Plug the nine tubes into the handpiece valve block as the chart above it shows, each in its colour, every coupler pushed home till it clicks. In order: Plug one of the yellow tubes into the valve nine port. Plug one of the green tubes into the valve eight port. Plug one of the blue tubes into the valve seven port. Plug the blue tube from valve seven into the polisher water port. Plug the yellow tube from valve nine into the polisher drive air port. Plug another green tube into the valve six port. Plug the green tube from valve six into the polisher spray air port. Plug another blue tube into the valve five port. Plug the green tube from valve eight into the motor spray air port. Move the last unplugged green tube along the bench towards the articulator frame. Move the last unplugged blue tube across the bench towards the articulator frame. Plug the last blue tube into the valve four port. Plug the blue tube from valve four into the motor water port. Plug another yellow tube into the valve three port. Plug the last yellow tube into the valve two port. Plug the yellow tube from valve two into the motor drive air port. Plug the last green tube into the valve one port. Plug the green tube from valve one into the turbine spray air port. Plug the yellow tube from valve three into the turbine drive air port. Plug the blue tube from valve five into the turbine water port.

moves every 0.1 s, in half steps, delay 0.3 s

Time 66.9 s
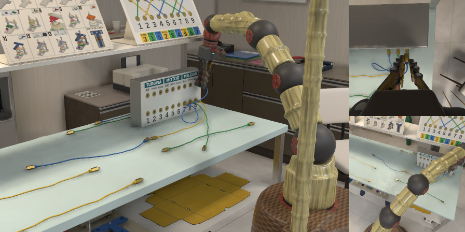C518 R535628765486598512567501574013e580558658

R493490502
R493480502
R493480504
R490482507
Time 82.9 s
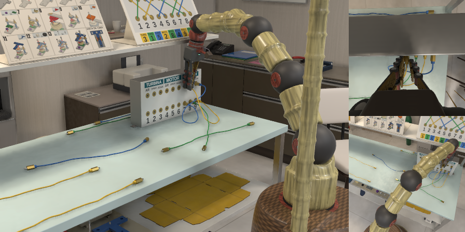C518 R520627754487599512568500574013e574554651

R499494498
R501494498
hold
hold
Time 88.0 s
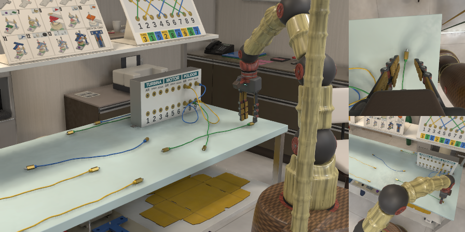C518 R582653719507599507569500427044e598534625

R500516500502510501500
R501514498
R501510496
Re496498515
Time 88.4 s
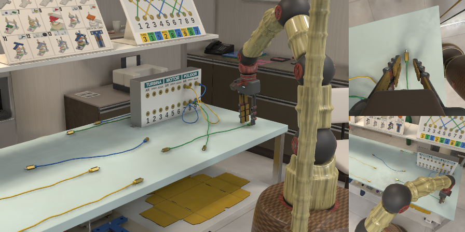C518 R582656719507600505559500419033e597535627

hold
hold
R501502496498500499476
R501502496
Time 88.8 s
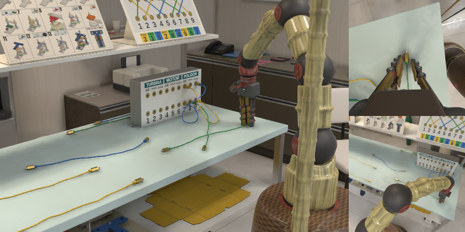C518 R582658720507600506557501418024e597535628

hold
hold
hold
hold
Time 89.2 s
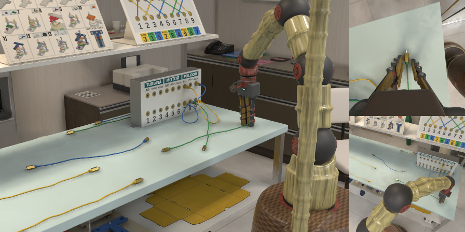C518 R582658720507600505557501418024e597535628

hold
hold
hold
hold
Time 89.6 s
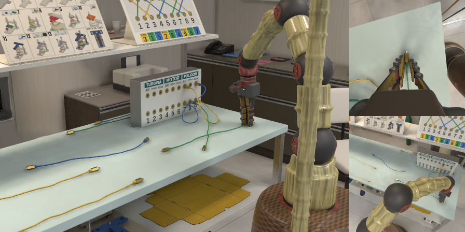C518 R582658720507600506557501418014e597535628

hold
hold
R501492496
R499480498501498498500
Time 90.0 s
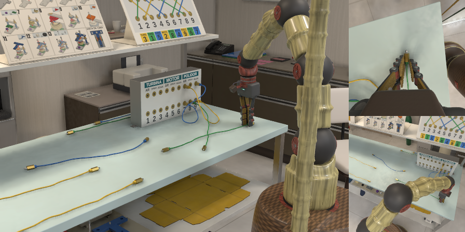C518 R582659720507600506557501418013e597535628

R492466500501494498500
R484454500500488500500
R472450503500480500500
R464446509502472499500
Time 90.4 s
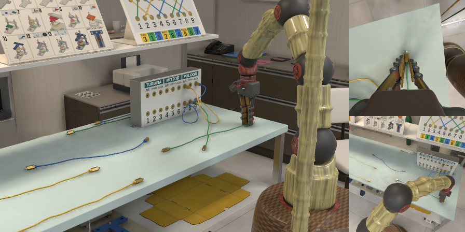C518 R582657720508600506558500418013e597535628

R457446513502464499500
R453448514501460498500
R451450513501458498500
R449450513502460501500
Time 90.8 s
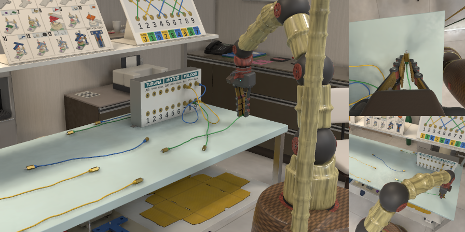C518 R574645722507599508573500431013e595532624

R449452513502460501500
R446454514502460501500
R444456515502458499500
R444460515502458499500
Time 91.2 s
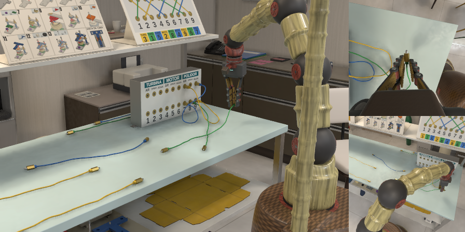C518 R564636725505599510589500455013e593532624

R444460515502458501500
R444460515502460501500
R444464515504460501500
R444472515504460501500
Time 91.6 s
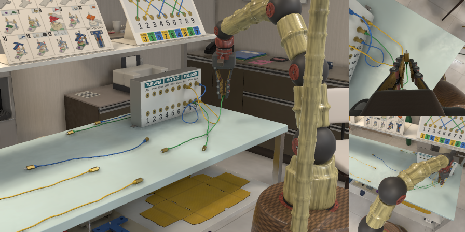C518 R554629728503599512598499480013e590532625

R446490514502460501500
R449510513502458501500
R451530513504458501500
R453540512503460503500
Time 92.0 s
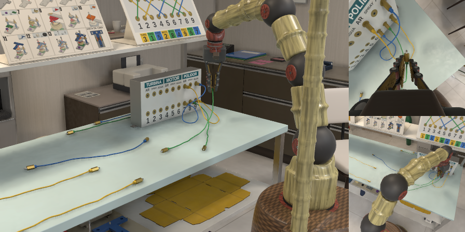C518 R541623733499599514599500513013e585535629

R454546510501460502500
R455548512501460502500
R456550515503460503500
R458550517503460503500
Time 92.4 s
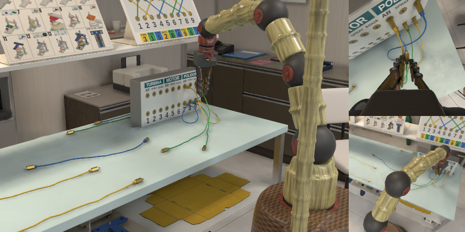C518 R532630735494599514593500537013e582538633

R461544520504462501500
R464538523504466501500
R471530523501476502500
R476520518501484502500
